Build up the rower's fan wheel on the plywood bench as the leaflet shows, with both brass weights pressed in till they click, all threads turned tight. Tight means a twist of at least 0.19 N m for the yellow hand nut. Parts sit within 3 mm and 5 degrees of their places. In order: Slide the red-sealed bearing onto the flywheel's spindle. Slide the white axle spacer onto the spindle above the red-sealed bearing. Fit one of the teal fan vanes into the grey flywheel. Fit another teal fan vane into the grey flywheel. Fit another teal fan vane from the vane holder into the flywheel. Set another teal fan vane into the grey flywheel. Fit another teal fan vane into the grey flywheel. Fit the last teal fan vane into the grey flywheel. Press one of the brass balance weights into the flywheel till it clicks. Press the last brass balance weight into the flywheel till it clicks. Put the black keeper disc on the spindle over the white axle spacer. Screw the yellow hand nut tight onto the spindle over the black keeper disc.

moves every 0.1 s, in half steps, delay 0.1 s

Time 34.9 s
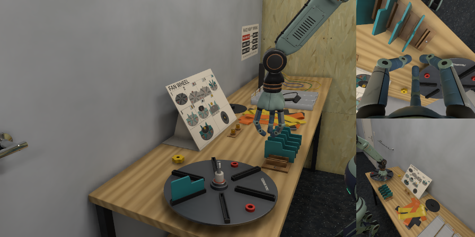C520 R577603482499600500454499411021t500481646i516509647m484509646e634478465

R537522511502510498500
R517522505
R506520501
R500512500500500500500
hold
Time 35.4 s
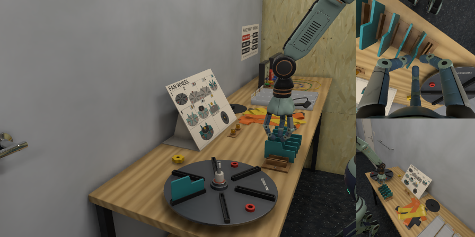C520 R584609484500600500448500414021t500481646i516509647m484509646e636477465

hold
hold
hold
R498510500500502500500
R498522500i499500500
R500528500500502500500t500504499i495497498m504498498
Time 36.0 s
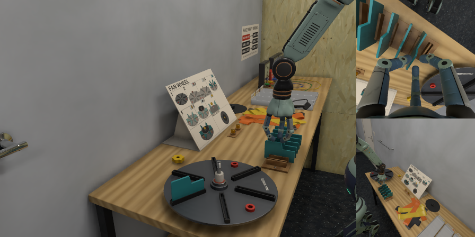C520 R584611484500600500448500415021t500481646i516509647m484509646e634478466

R500528500t500504500i496498500m503498500
R500524500t500504500i496498500
R500518500t500503501i498498501m502499501
R500508500t500504501i497498501m503499501
Rt500504500i496498500m504498500
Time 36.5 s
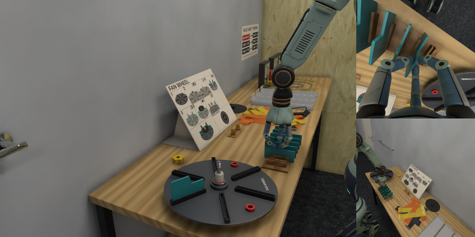C520 R584617484500600500447500415012t500486647i511507647m487507646e628480468

R500500500t500501500i495497500m504498500
Ri500499499m505497499
hold
R500494500m505497500
R500488500m504497500
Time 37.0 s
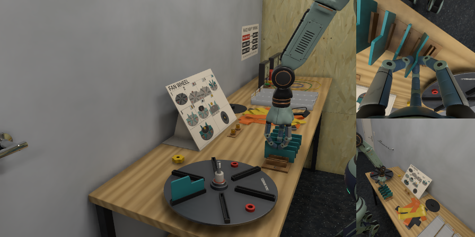C520 R584617484500600500447500415007t500487647i510506647m492506647e628480468

R500480500m505497500
R500474500t500511495i488493494m511493492
R500470500t500521488i477487484m522487481
R500470498500498500500t500527483i471483476m528482473
R492474489500492500500t500525484m526483475
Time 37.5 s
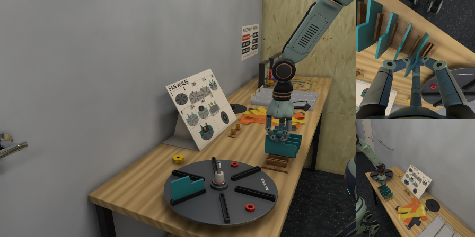C520 R584610484500600500447500415001t500489646i507504645m496504646e633478466

R481476475500482498500m527483475
R463478453500464498500
R449480431500448498500
R435482414499434496500
R425486403499424496500
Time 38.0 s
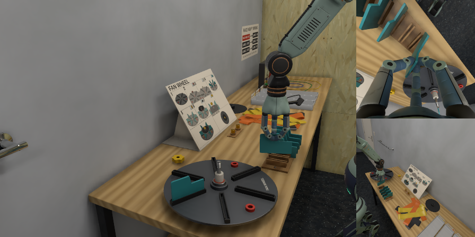C520 R573603469502600501484501401000t500489646i506504645m496504646e632478463

R422488400498422498500
R421490398498422498500
R423492398500422498500
R423496396500420498500
R421498396502422498500
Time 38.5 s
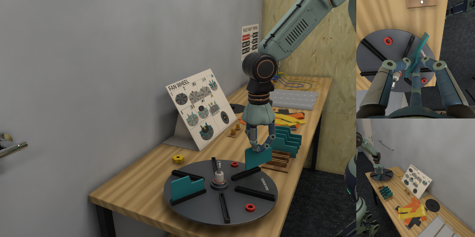C520 R553601444504600503549501413000t500489646i506504645m496504646e620483457

R421498396502422498500
R423500398502422498500
R426502399500424500500
R432502410500430500500
R441504423500440502500
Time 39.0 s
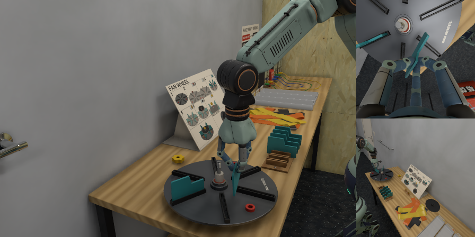C520 R530601414503600508597499474000t500489646i506504645m496504645e600498440

R458506446500458502500
R475506468500474502500
R487506486500488502500
R495506497
R500506502
